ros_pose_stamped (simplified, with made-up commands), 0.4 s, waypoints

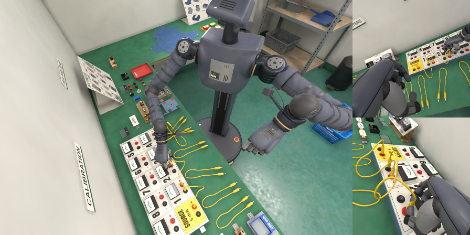R 593 -67 77, -2 29 -96, 97 24 5, 2, tips 18 34 106, 18 57 108, 7 45 62, -10 43 56, -22 42 51. L 469 246 373, -8 -19 -98, -93 38 0, 13, tips 17 -27 106, 17 -67 108, 7 -43 74, -10 -40 66, -21 -39 60. Base. Camera 837 203 975, -47 -36 -81, -50 86 -9
right_pose: {position: {x: 0.5931, y: -0.0667, z: 0.0772}, orientation: {x: -0.607, y: -0.781, z: -0.110, w: 0.100}}
right_gripper: {position: 0.0017}
right_thumb: {thumb_x: 0.0177, thumb_y: 0.0344, thumb_z: 0.1056}
right_index: {index_x: 0.0185, index_y: 0.0569, index_z: 0.1077}
right_middle: {middle_x: 0.0066, middle_y: 0.0452, middle_z: 0.0624}
right_ring: {ring_x: -0.0105, ring_y: 0.0431, ring_z: 0.0561}
right_little: {little_x: -0.0220, little_y: 0.0418, little_z: 0.0513}
left_pose: {position: {x: 0.4695, y: 0.2457, z: 0.3727}, orientation: {x: 0.555, y: -0.825, z: 0.057, w: 0.087}}
left_gripper: {position: 0.0135}
left_thumb: {thumb_x: 0.0172, thumb_y: -0.0267, thumb_z: 0.1060}
left_index: {index_x: 0.0172, index_y: -0.0672, index_z: 0.1079}
left_middle: {middle_x: 0.0066, middle_y: -0.0431, middle_z: 0.0736}
left_ring: {ring_x: -0.0103, ring_y: -0.0399, ring_z: 0.0663}
left_little: {little_x: -0.0212, little_y: -0.0388, little_z: 0.0596}
base: {forward: 0.0000, left: 0.0000, turn_left: 0.000}

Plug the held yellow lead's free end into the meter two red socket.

right_pose: {position: {x: 0.5930, y: -0.0671, z: 0.0693}, orientation: {x: -0.607, y: -0.781, z: -0.110, w: 0.100}}
right_gripper: {position: 0.0000}
right_thumb: {thumb_x: 0.0177, thumb_y: 0.0444, thumb_z: 0.1001}
right_index: {index_x: 0.0215, index_y: 0.0439, index_z: 0.0988}
right_middle: {middle_x: 0.0067, middle_y: 0.0445, middle_z: 0.0632}
right_ring: {ring_x: -0.0107, ring_y: 0.0434, ring_z: 0.0560}
right_little: {little_x: -0.0214, little_y: 0.0411, little_z: 0.0514}
left_gripper: {position: 0.0138}
left_thumb: {thumb_x: 0.0172, thumb_y: -0.0258, thumb_z: 0.1057}
left_index: {index_x: 0.0170, index_y: -0.0672, index_z: 0.1079}
left_middle: {middle_x: 0.0066, middle_y: -0.0432, middle_z: 0.0737}
left_ring: {ring_x: -0.0103, ring_y: -0.0398, ring_z: 0.0662}
left_little: {little_x: -0.0215, little_y: -0.0388, little_z: 0.0597}
base: {forward: 0.0000, left: 0.0000, turn_left: -0.001}
